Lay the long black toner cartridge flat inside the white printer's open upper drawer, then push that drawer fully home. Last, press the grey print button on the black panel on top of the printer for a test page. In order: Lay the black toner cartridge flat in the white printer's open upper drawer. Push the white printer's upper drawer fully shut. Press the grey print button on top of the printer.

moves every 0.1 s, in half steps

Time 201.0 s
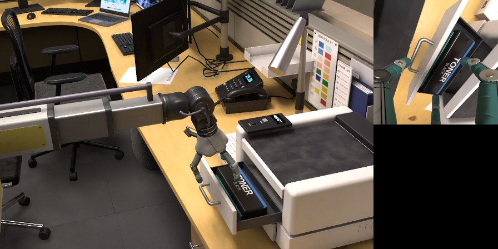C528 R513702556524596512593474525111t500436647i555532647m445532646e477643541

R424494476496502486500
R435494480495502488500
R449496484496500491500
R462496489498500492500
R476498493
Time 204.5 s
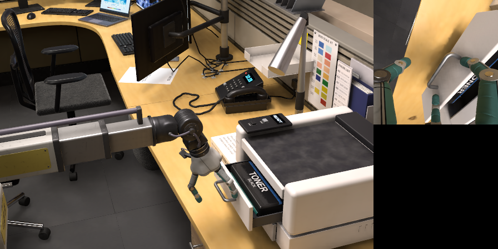C528 R515718556533594509591466525111t500436647i555530647m445532646e469660542

R562500518
R560500517i499503500
R555500516
R546500513
R538500511
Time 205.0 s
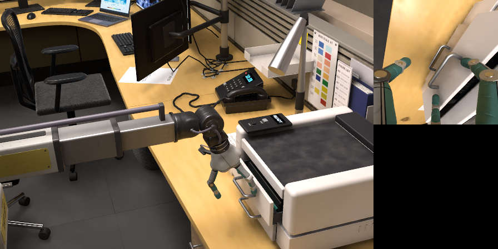C528 R528718559533594509591466525111t500436647i555532647m445532646e484660546

R530500508
R524500507
R516500505i501500500
R512500503i501499500
R508500502i501500500
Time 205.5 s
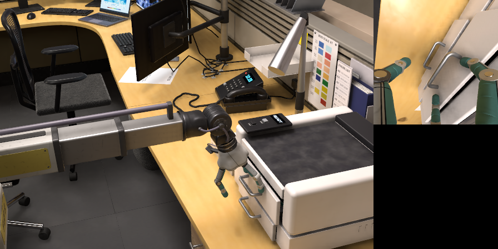C528 R533718561533594509591466525110t500436647i555530647m445531646e489660548

R506500501
hold
R503500502i500504500
R500500500
R497500501i500505500
R494500499i501506499m500502500
R494500499
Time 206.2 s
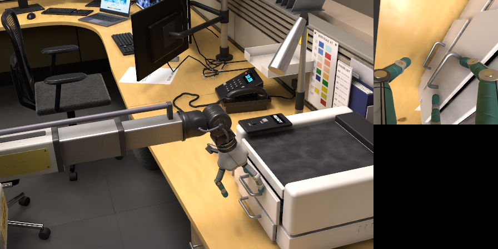C528 R533718561533594509590466525110t500436647i554530647m445531646e489660548

hold
R498500499
hold
Rm500499500
hold
R500496500i500501500
R500488500i500500501e500488500
R500474500e500474500
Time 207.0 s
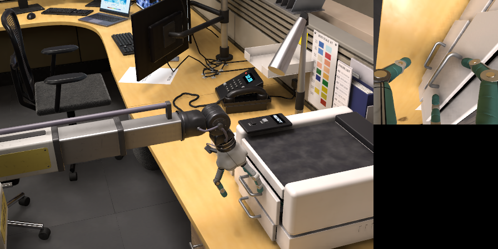C528 R532717560533594509591466525112t500437647i555533646m445531646e488659547

R500460500e498462499
R500448500i500499500e497454498
R500438500e492452498
R500438500e492452498
R499442502e497452498
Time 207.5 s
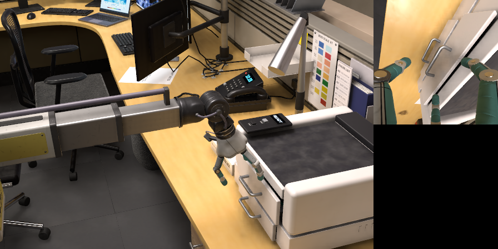C528 R532706560534593509590464525111t500437647i555532647m445531646e487648547

R499442502e498452499
R500440500e498452499
R500440500e497452498
R500440500e499452497
R500444500e501452498
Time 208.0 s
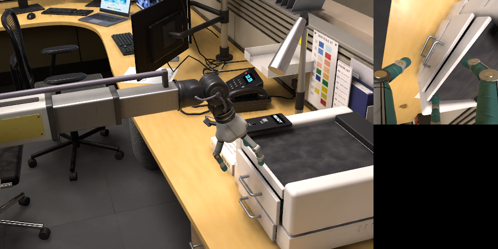C528 R532693561535593509590464525111t500437647i555532647m445531646e487635547

R500442500e501452498
R500444500e501452498
R500450500e503452499
R500464500e506462501
R500480500e504480500
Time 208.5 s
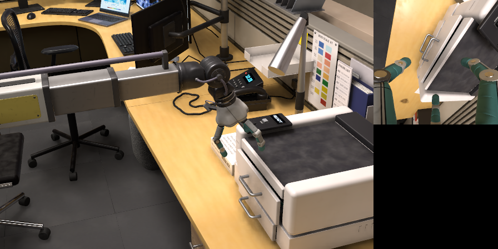C528 R532681561533594509590466525111t500437647i555532647m445531646e488623547

hold
hold
hold
hold
R507500511
R518500525
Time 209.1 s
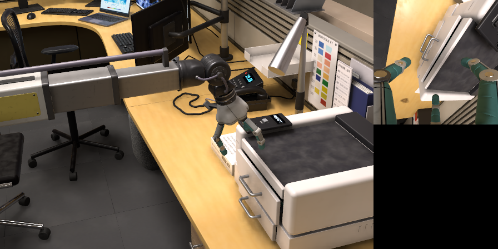C528 R533680561533594509591466525111t500437647i555532647m445531646e489623548

R529500541500502500500
R538500553
R549500566501504498500
R557500577501506498500
R561498582501506498500
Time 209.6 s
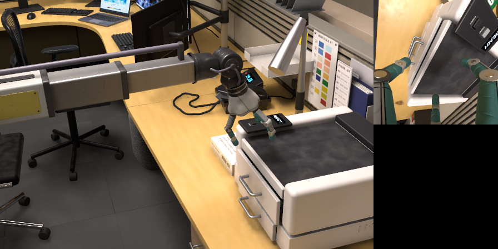C528 R543680575534594508591465522111t500437647i555532647m445531646e499623561

R560498584501506498500
R561498582501506498500
R560498584501506498500
R561498582501506498500
R559498581501506498500
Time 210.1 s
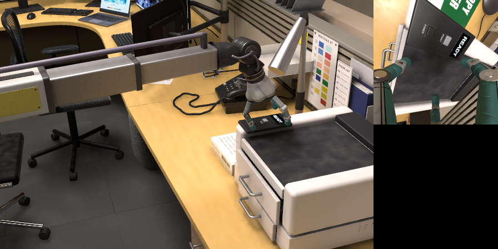C528 R557680594535593507592464518111t500437647i555532647m445531646e515623581

R552498573501506498500
R544498563501506498500
R534498548501504498500
R527498537501502498500
R517498522501502498500
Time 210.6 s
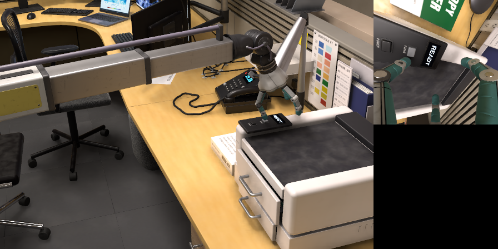C528 R570680611537593505592463513111t500437647i555532647m445531646e525623595

R509498512
hold
R501500503
hold
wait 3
R498502499
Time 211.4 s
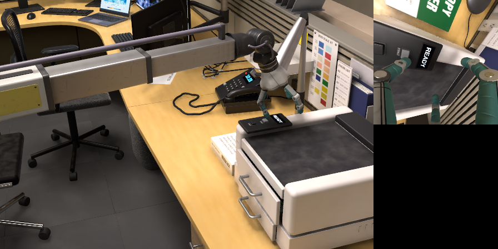C528 R571680613537593505592463512111t500437647i555532647m445531646e527623597

R500504500
R500506500
R500506500
R500508500
R500508500
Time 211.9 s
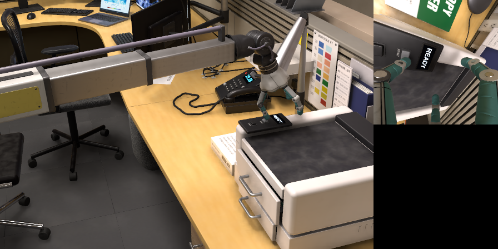C528 R571681613537593505592462513111t500437647i555532647m445531646e526624597

R500510500
R500510500
R500510500
R500508500
R504500500e498496499
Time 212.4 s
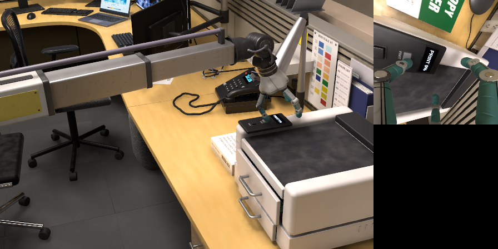C528 R570683612536593505592464513108t500441646i555532647m445531646e527626597

R508496502t500494500e498494499
Rt500493500
Rt500494500
Rt500494500
R500494500
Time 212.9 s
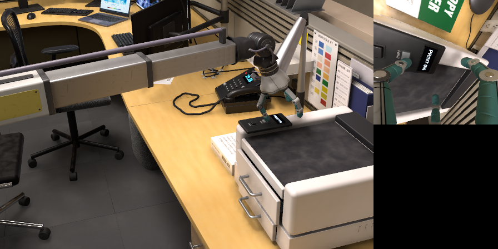C528 R571683613536593505592464513110t500438646i555532647m445531646e527626597

R500482500e494482499
R500464500t500495500e494466499
R498448499e494456499
R498444499t500502500e494450499
R500452500t500504500e500452500
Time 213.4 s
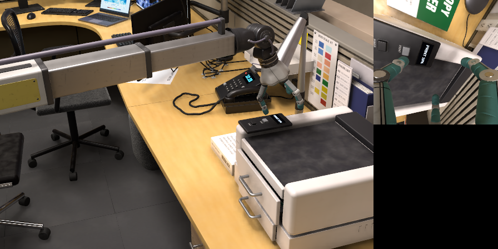C528 R571674612537593505592462512114t500433647i555532647m445531646e526617597

R502466501e502466501
hold
hold
hold
hold
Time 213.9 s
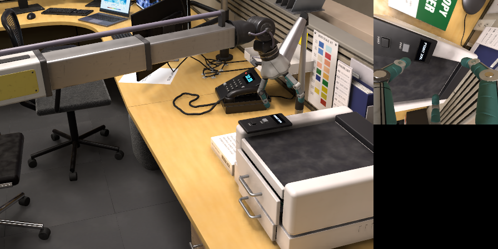C528 R571670613537593505592463513111t500436647i555532647m445531646e527613597

hold
R485500494t500497500i503501500m497502500
R470500487t500493500i506503500m494504500
R452500479t500490500i508505500m491505500
R440500472t500489500i509505500m491506500
R424500464499500502500t500490500i510505500m490506500
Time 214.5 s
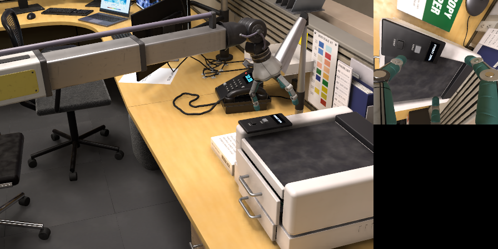C528 R563670609537593505592463513132t500426647i563537647m436537647e518613593

R413500458t500493500i508504500
R407500457t500496500i504502500
R405500456t500498500
R405500456
R408500455499500502500
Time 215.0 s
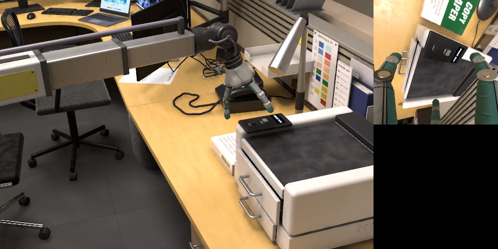C528 R540670598537593505592463513142t500418647i571541647m429541647e495613583

R417502460
R429502467
R445500475
R460500481
R475500488
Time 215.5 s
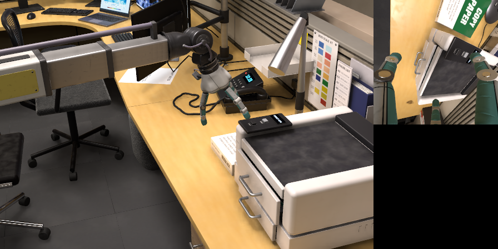C528 R523670590536593505592464513142t500418647i571541647m429541647e479613575

R486502492
R495500497
hold
hold
hold
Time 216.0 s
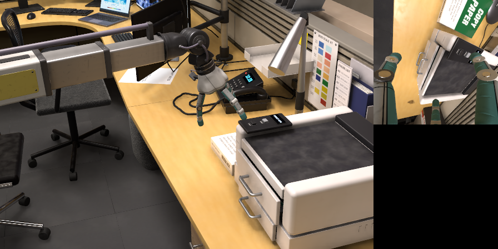C528 R521670589536593505592464513142t500418647i571541647m429541647e477613574

hold
hold
hold
hold
hold
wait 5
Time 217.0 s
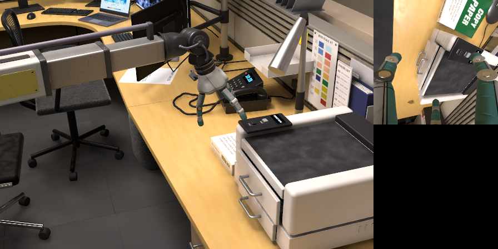C528 R521670589536593505592464513142t500418647i571541647m429541647e477613574

hold
hold
hold
hold
hold
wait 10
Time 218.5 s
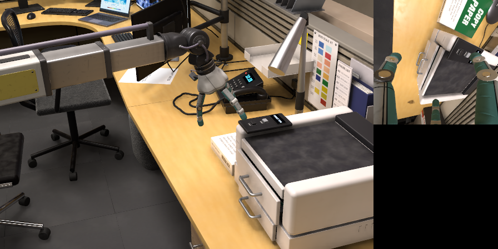C528 R521670589536593505592464513142t500418647i571541647m429541647e477613574

hold
hold
hold
hold
hold
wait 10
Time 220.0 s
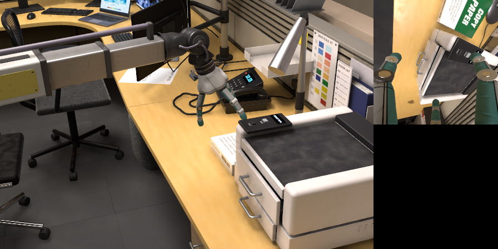C528 R521670589536593505592464513142t500418647i571541647m429541647e477613574

hold
hold
hold
hold
hold
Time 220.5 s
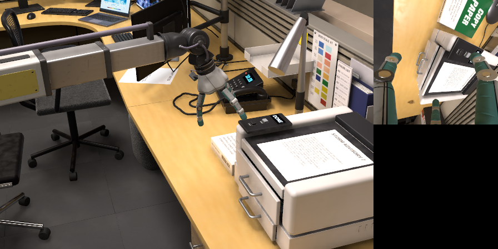C528 R521670589536593505592464513142t500418647i571541647m429541647e477613574

hold
hold
hold
hold
hold
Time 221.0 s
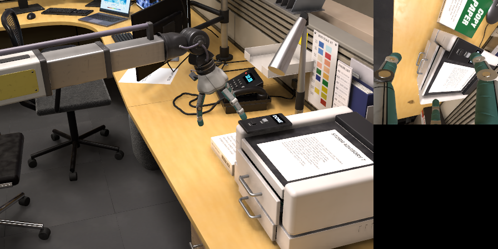C528 R521670589536593505592464513142t500418647i571541647m429541647e477613574

done
